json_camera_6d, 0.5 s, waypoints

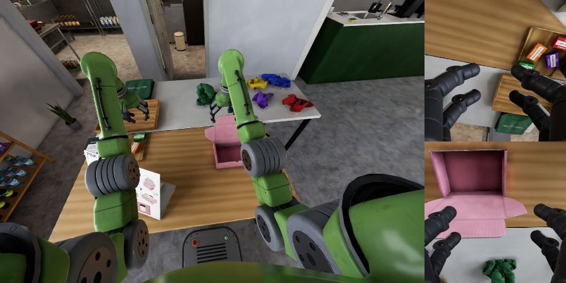R 59 -119 673, -1 52 86, -99 10 -8, 91, tips 18 -53 147, 18 54 147, -18 54 147, -18 -54 147. L -332 -114 638, -3 38 92, -95 26 -14, 36, tips 18 26 146, 18 -26 146, -18 -26 147, -18 26 146. Base. Camera 1648, 0 -59 -80
{"right": {"position": [0.059, -0.119, 0.673], "rotation": [0.130, 0.849, -0.512, -0.991, 0.103, -0.080], "gripper": 0.091, "thumb": [0.018, -0.053, 0.147], "index": [0.018, 0.054, 0.147], "middle": [-0.018, 0.054, 0.147], "ring": [-0.018, -0.054, 0.147]}, "left": {"position": [-0.332, -0.114, 0.638], "rotation": [0.296, 0.886, -0.357, -0.955, 0.262, -0.140], "gripper": 0.036, "thumb": [0.018, 0.026, 0.146], "index": [0.018, -0.026, 0.146], "middle": [-0.018, -0.026, 0.147], "ring": [-0.018, 0.026, 0.146]}, "base": [0.000, 0.000, 0.000]}

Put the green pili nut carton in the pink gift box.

{"right": {"position": [0.056, -0.120, 0.674], "rotation": [0.130, 0.849, -0.513, -0.991, 0.104, -0.079], "gripper": 0.091, "thumb": [0.018, -0.053, 0.147], "index": [0.018, 0.054, 0.147], "middle": [-0.018, 0.054, 0.147], "ring": [-0.018, -0.054, 0.147]}, "left": {"position": [-0.334, -0.114, 0.640], "rotation": [0.296, 0.885, -0.358, -0.955, 0.263, -0.138], "gripper": 0.036, "thumb": [0.018, 0.026, 0.146], "index": [0.018, -0.026, 0.146], "middle": [-0.018, -0.026, 0.147], "ring": [-0.018, 0.026, 0.146]}, "base": [0.070, 0.136, 0.001]}
